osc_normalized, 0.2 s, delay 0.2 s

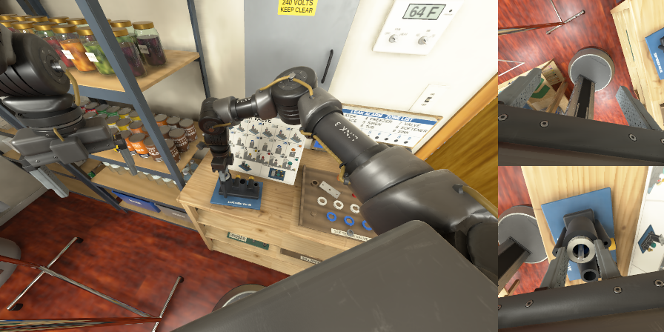R 579 -82 977, 0 0 -100, 88 -48 0, 38. L 435 196 1245, -10 10 -99, 25 -96 -13, 110. Head -20 48. Camera 124 -27 1525, 63 -23 -74, -34 -94 0

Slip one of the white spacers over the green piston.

[-0.005, 0.003, -0.011, 0.000, 0.000, 0.000, 0.40, 0.000, 0.000, 0.000, 0.000, 0.000, 0.000, -1.00, 0.000, 0.000]
